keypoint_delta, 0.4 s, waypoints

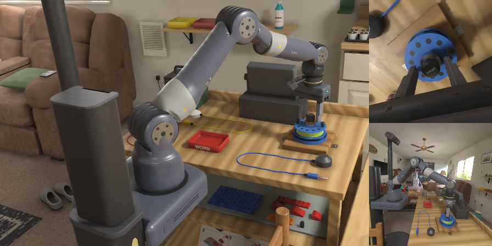R 381 646 1342, -1 100 0, -68 -1 74, 50. Base. Camera 751, -4 43 90, 100 9 0

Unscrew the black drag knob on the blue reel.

R499500500474500529529501470 B500500500
